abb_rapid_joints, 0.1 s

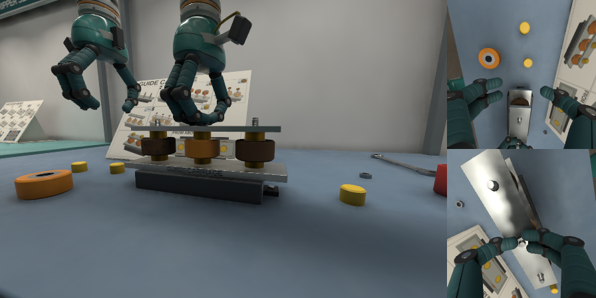R joints 139 24 -82 82 -68 87 110, 425 128 101, 0 -1 -100, -92 38 0, 8, tips 0 -14 128, 12 8 128, -12 14 131. L joints 125 99 -76 117 -68 97 47, 425 321 135, 1 -1 -100, 100 0 1, 58, tips 0 38 136, 12 -37 137, -12 -37 137. Torso joints 369. Base. Camera 182 25 101, 95 27 -14, 27 -96 0
T_ROB_R: MoveAbsJ [138.9,23.6,-82.4,82.4,-68.4,87.5,110.1], vmax, fine, tool0;
T_ROB_R: g_MoveTo 7.6;
T_ROB_R: Set_thumb [0.0,-13.6,128.3];
T_ROB_R: Set_index [11.5,7.8,128.4];
T_ROB_R: Set_middle [-11.5,14.4,130.9];
T_ROB_L: MoveAbsJ [124.8,99.2,-76.3,117.0,-67.9,97.1,47.3], vmax, fine, tool0;
T_ROB_L: g_MoveTo 57.6;
T_ROB_L: Set_thumb [0.0,37.7,136.4];
T_ROB_L: Set_index [11.5,-36.8,137.3];
T_ROB_L: Set_middle [-11.5,-37.1,136.9];
Set_torso [368.9];
Set_base [0.0,0.0,0.0];

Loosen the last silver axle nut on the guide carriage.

T_ROB_R: MoveAbsJ [137.3,23.3,-80.3,82.3,-70.5,89.1,90.2], vmax, fine, tool0;
T_ROB_R: g_MoveTo 0.0;
T_ROB_R: Set_thumb [0.0,-4.1,122.6];
T_ROB_R: Set_index [11.5,3.6,126.1];
T_ROB_R: Set_middle [-11.5,2.0,124.2];
T_ROB_L: MoveAbsJ [124.8,99.2,-76.3,117.0,-67.9,97.1,47.2], vmax, fine, tool0;
T_ROB_L: Set_thumb [0.0,37.7,136.5];
T_ROB_L: Set_index [11.5,-37.1,137.6];
T_ROB_L: Set_middle [-11.5,-37.7,137.3];
